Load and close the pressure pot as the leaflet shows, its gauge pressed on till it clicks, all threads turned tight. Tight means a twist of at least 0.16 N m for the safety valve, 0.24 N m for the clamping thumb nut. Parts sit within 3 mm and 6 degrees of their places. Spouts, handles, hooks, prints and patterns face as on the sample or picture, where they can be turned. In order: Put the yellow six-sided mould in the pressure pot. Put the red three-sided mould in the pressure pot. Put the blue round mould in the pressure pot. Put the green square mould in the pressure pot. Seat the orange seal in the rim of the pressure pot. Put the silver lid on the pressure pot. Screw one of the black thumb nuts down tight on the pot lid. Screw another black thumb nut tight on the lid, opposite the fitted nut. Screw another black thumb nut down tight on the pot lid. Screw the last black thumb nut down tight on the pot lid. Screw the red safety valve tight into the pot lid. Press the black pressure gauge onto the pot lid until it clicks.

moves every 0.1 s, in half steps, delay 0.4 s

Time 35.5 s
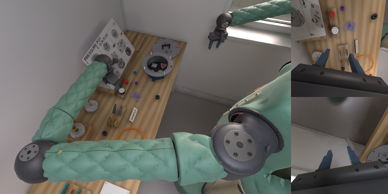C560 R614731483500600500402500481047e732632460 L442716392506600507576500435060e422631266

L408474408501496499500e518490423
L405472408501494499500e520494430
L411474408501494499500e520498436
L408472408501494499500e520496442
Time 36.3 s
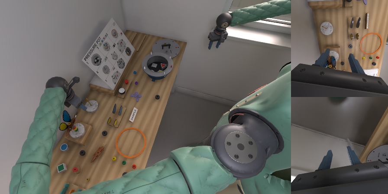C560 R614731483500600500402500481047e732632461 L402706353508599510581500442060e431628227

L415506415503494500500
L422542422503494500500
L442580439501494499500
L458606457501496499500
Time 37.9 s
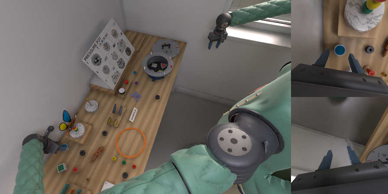C560 R614731483500600500402500481047e731632461 L366760317510598518588500452060e432640226

L501496499
hold
hold
hold
L504494501
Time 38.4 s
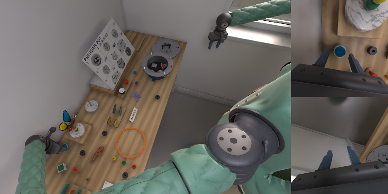C560 R614731483500600500402500481047e731632461 L366762317510598518588500452060e432640227

L506494503e493500516
Le493500516
hold
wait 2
L506506503
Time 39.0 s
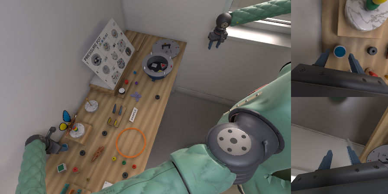C560 R614731483500600500402500481047e731632461 L366762318510598518588500452060e432640227

L509514505
L507520504
L504522501
L504522501
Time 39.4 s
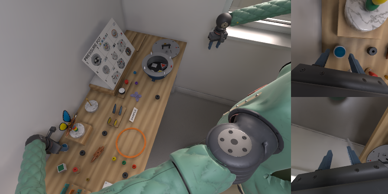C560 R614731483500600500402500481047e731632461 L366763318510598518588500452060e431640227

L504516501
L503506500
L503500497
hold
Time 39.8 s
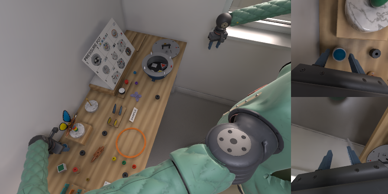C560 R614731483500600500402500481047e731632461 L367768319510598518588500452060e431642230

L501496499499500501477
hold
L503496500500500500500
hold
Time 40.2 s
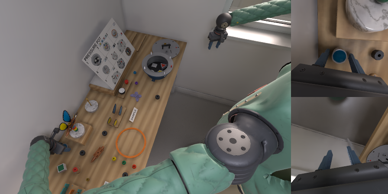C560 R614731483500600500402500481047e732632461 L367770319510598518588500452060e431643230

hold
hold
L503496500500500500493
L503496500500500500504
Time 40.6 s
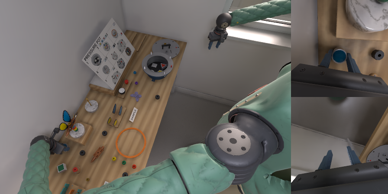C560 R614731483500600500402500481047e731632461 L367770319509598518588500452042e431643230

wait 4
L501476499
L503454500
L504422499500494500500e504472482
L511398500500486500500
L527382492500478500500
L551386488500474500500
L579410479500472500500
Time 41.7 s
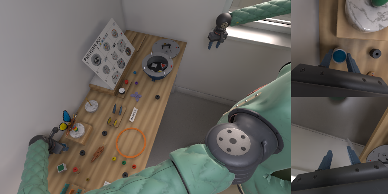C560 R614731483500600500402500481047e732632461 L367764318509598517588500453042e432639226

L601436473501470499500
L615468470500470497500
L624486469500468497500
L628498476500468500500
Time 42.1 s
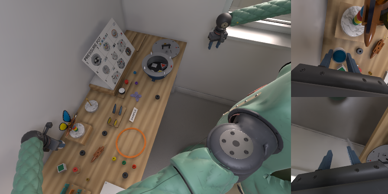C560 R614731483500600500402500481047e732632460 L374741317505598519595501468042e439632210

L630500486500466500500
L626498510501464499500
L625498532500460497500
L611498557500460497500
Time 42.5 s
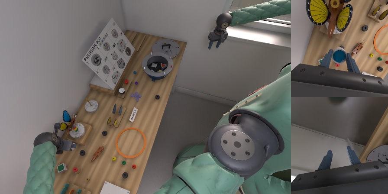C560 R614731483500600500402500481047e731632461 L398735310501598520600500491042e450629194

L602500576500458500500
L587498592500458500500
L578498603501456499500e431524603
L564496606501458499500e430518619
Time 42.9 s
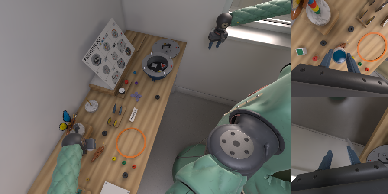C560 R614731483500600500402500481047e731632461 L424735314496598519598500518042e451629192

L557494611500460500500e430518636
L559496612500460500500
L559498612501460499500
L557498614501462499500
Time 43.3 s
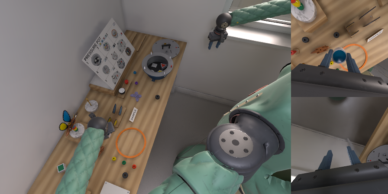C560 R614731483500600500402500481047e731632461 L442736334490598517588500547042e438633211

L559496615500462500500e460528659
L557496611500462500500e472524662
L556496612501464501500e482524660
L556498609501466501500
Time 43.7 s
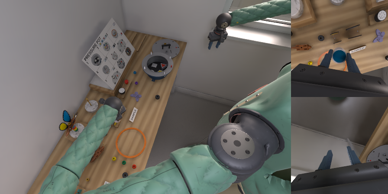C560 R614731483500600500402500481047e731632461 L453736358486598514571500571042e427639240

L557498608501466499500
L556496609501466499500e511530650
L556496612501468501500e518526651
L556496612501470501500e528526649
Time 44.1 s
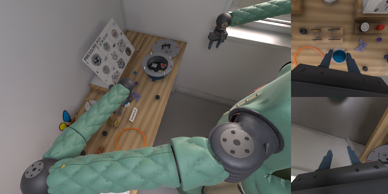C560 R614731483500600500402500481047e731632461 L465735383482598510549500587042e423644273

L556496612500470500500e535526642
L556498609501472499500e542526635
L556496609503474500500e549526631
L554498608501474501500e553524623
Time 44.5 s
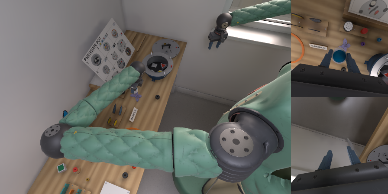C560 R614731483500600500402500481047e732632460 L477735407481598505527500596042e426649303

L556498609500474500500e562522626
L556500609501474499500e569524622
L554504605503476500500e571526610
L547512592501478501500e571528599
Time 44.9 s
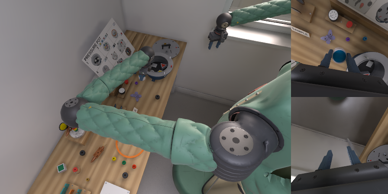C560 R614731483500600500402500481047e732632461 L489735431480598501506500600042e435654329

L535522570501484501500e562530577
L521530539503490500500e543526547
L506532511
L497522497
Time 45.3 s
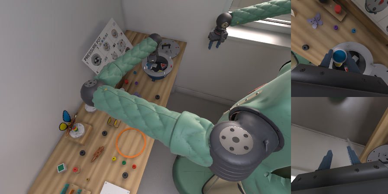C560 R614731483500600500402500481047e732632461 L501737455480598497488501599042e449658351

L499510496
hold
L501500499
hold
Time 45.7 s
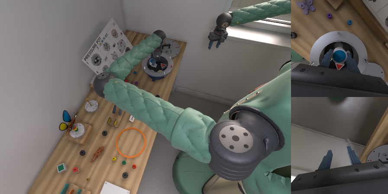C560 R614731483500600500402500481047e732632461 L505743462480598496481500598042e453662356

hold
hold
hold
L497496494
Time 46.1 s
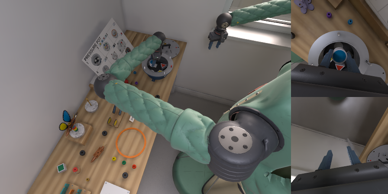C560 R614731483500600500402500481047e732632460 L505745462480598497482500598042e454662356

L496496493
hold
hold
hold
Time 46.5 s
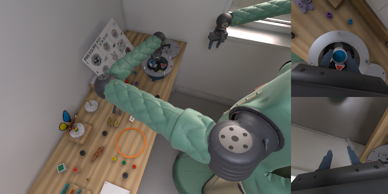C560 R614731483500600500402500481047e732632461 L505745462480598497482500598042e454662356

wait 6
L501498499
hold
hold
hold
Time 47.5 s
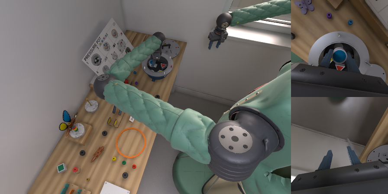C560 R614731483500600500402500481047e732632461 L504745462480598497482500598042e453662356

L496516496
L493536496
L491558495
L493566496e523536511
L496562496e523532514
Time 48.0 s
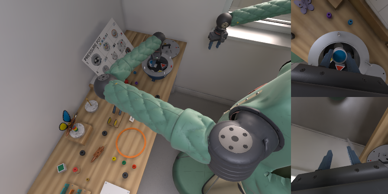C560 R614731483500600500402500481047e732632461 L504745462480598497482500598042e454663356

L497548494e520528511
L497532494500500500500
L499520496
L500514497
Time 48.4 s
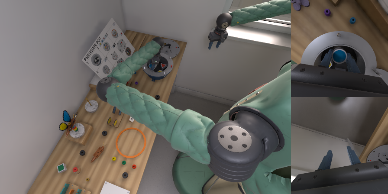C560 R614731483500600500402500481047e732632461 L503758462481598496481500598042e456669356

L500510497
L500504497
hold
hold
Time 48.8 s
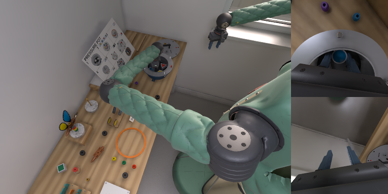C560 R614731483500600500402500481047e732632461 L503765461481598496481500598042e457672356

L500496497
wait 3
L500496497500500500510
L500496497500500500507
hold
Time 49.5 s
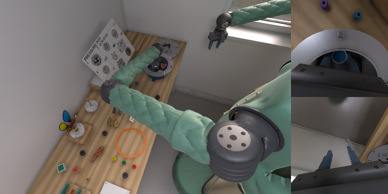C560 R614731483500600500402500481047e732632461 L502766461480598496481500598042e458673356

L500498497
hold
hold
hold
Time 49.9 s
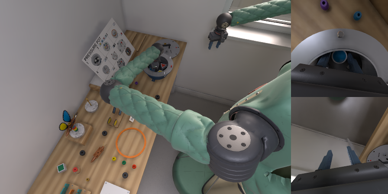C560 R614731483500600500402500481047e732632461 L502766461480598496481500598049e458673356

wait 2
L500478497
L500456497
L500424497e492468506
L496402490500502500500e483456500
L479398461501504499500e463452475
L465416427500506497521e447462443
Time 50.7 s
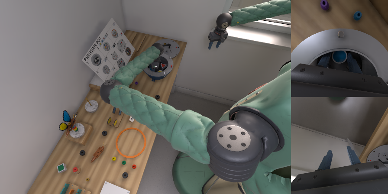C560 R614731483500600500402500481047e732632461 L502763461480598496481500598049e457671355

L446446401500506497500e439474419
L441474388500506497500e440484403
L438492382500506497500e446492398
L440498381499506496500e451492395
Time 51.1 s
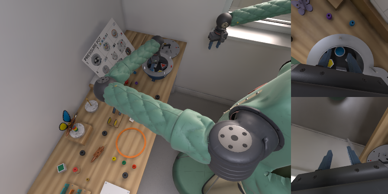C560 R614731483499600500402499481047e731632461 L500745456481598497483500599049e447661347

L440500381499506496500e455492388
L440498381500506497500e460488383
L440500381500506497500e465484383
L440500381500506497500
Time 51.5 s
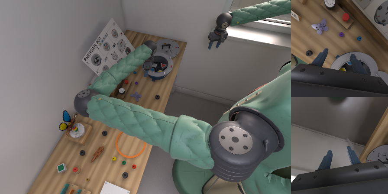C560 R614731483500600500402500481047e732632460 L488740433482598499488499599070e434657324

L440498384500506497500
L438498382499508496500
L438498382499508496500e491476380
L440498384500508497500e498474381
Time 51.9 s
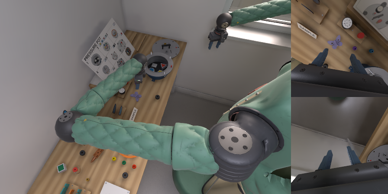C560 R614731483500600500402500481047e732632460 L475740409485599500493499600070e426653296

L441498385500508497500e505476383
L441498382499508496500e510474380
L438500380499508496500e518474378
L438498382500508497500e525476382
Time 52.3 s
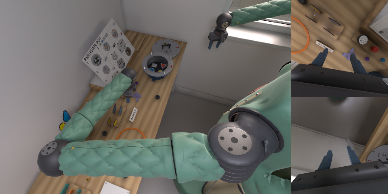C560 R614731483500600500402500481047e732632460 L462740384487599500499500600070e424649268

L438498382500508497500e529470386
L443498384499508496500
L441498382499508496500
L441498385500508497500
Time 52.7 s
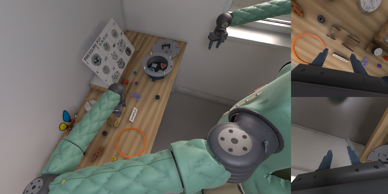C560 R614731483500600500402500481047e732632461 L449740360490599501505500600070e428642239

L438498382500508497500
L437498384500510497500
L433498391499508499500
L426498392497508497500
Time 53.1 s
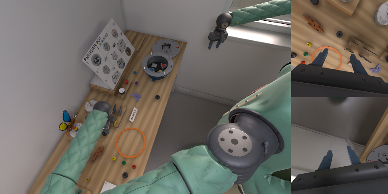C560 R614731483500600500402500481047e731632461 L437740335492600501511500599070e437636215

L418498404499508496500
L408496411500508497500
L400496426499506499500
L390498438499506499500
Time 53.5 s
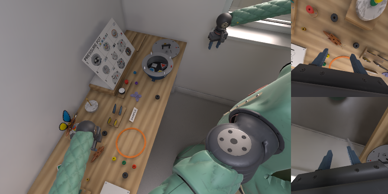C560 R614731483500600500402500481047e731632461 L422740311495600501517500599070e447630197

L382500458499506499500
L376506470499506499500
L384528482499508499500
L396554486499508499500
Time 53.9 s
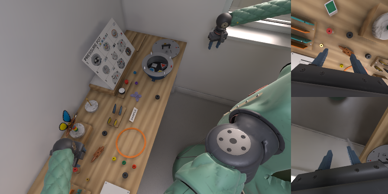C560 R614731483500600500402500481047e731632461 L402740294497600501522500597070e451627191

L433570491
L465574496500504500500e463524556
L489562497
L497544500
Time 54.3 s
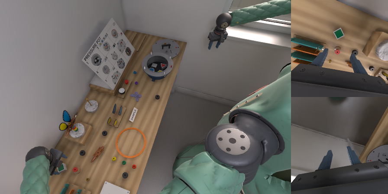C560 R614731483500600500402500481047e731632461 L376745287500600501528500596070e445631200

L503526500
L503512500
L503504500
hold
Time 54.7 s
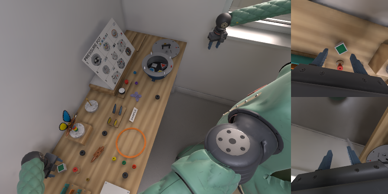C560 R614731483500600500402500481047e731632461 L369759286501600500530499595070e440635208

hold
hold
hold
hold
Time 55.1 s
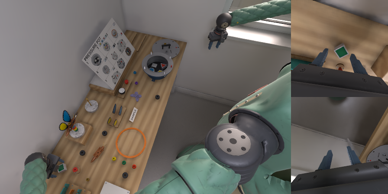C560 R614731483500600500402500481047e731632461 L369763286500600500530500595070e440636209

L504494501
L506494503
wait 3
L504502507500504500500
L506508511500506500500
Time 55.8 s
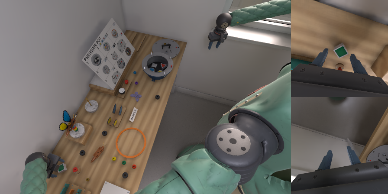C560 R614731483500600500402500481047e731632461 L369762287500600500530500595070e440636209

L506516508
L503522503
L503524500
L504522499
hold
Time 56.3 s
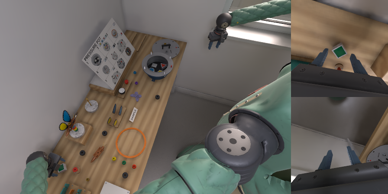C560 R614731483500600500402500481047e731632461 L370764288500600500532500595070e439637211

L503500500
hold
L503496500499500501477
hold
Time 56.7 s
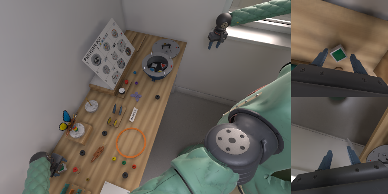C560 R614731483500600500402500481047e731632461 L370770288500600500532500595070e438638213

hold
hold
hold
hold
